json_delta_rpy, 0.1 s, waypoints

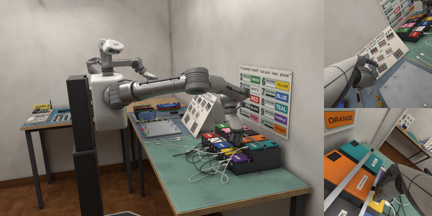R 641 -340 112, -2 23 -97, -5 -97 -22, 0, tips 20 49 121, 18 65 128, 7 47 75, -11 44 66. L 380 406 283, 0 0 -100, -97 23 0, 0, tips 27 -86 102, 31 -119 131, 6 -43 70, -10 -41 63. Base. Camera -4 -1508 633, 22 95 -24, 97 -24 -5

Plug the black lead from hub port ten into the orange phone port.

{"right": {"position": {"x": 4.3, "y": 2.6, "z": 3.9}, "rotation": {"roll": -5.7, "pitch": -0.6, "yaw": 0.0}, "grip": 0.01, "thumb": {"thumb_x": 0.0, "thumb_y": 6.0, "thumb_z": -2.0}, "index": {"index_x": 3.0, "index_y": -17.0, "index_z": -9.0}, "middle": {"middle_x": -0.5, "middle_y": 0.0, "middle_z": -1.5}, "ring": {"ring_x": 0.0, "ring_y": -0.1, "ring_z": -1.5}}, "left": {"position": {"x": -1.2, "y": 0.7, "z": 0.1}, "rotation": {"roll": 0.0, "pitch": -0.2, "yaw": -0.3}, "thumb": {"thumb_x": 0.1, "thumb_y": 0.7, "thumb_z": 1.8}, "index": {"index_x": 0.0, "index_y": 0.2, "index_z": 0.1}, "middle": {"middle_x": 0.8, "middle_y": 0.2, "middle_z": -1.4}, "ring": {"ring_x": 0.0, "ring_y": 0.0, "ring_z": -0.1}}, "base": {"forward": -0.2, "left": 0.0, "turn_left": 0.0}}
